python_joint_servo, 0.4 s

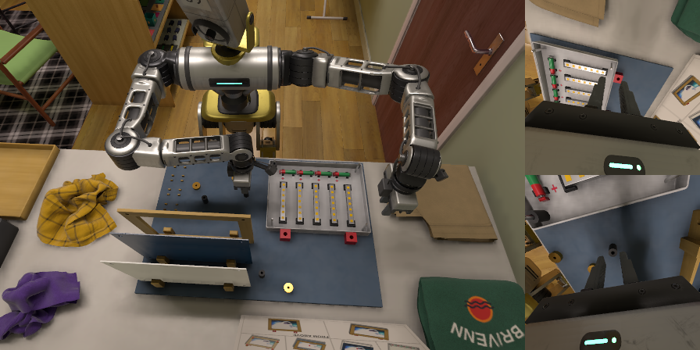R joints 89 9 -92 106 -91 88 10, 332 40 877, -1 0 -100, 100 -6 -1, 26. L joints 115 65 -105 82 -80 99 -76, 460 419 993, 0 0 -100, 100 -6 0, 26. Torso joints 345. Base. Camera 807 95 1726, -52 0 -86, 0 100 0
right.servo_j([1.555, 0.157, -1.597, 1.842, -1.587, 1.543, 0.171])
right.gripper.move(0.026)
left.servo_j([2.011, 1.130, -1.841, 1.439, -1.404, 1.725, -1.333])
left.gripper.move(0.026)
torso.move(0.345)
base.move(0.000, 0.000, 0.000)

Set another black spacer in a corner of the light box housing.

right.servo_j([1.533, 0.152, -1.625, 1.841, -1.630, 1.518, 0.177])
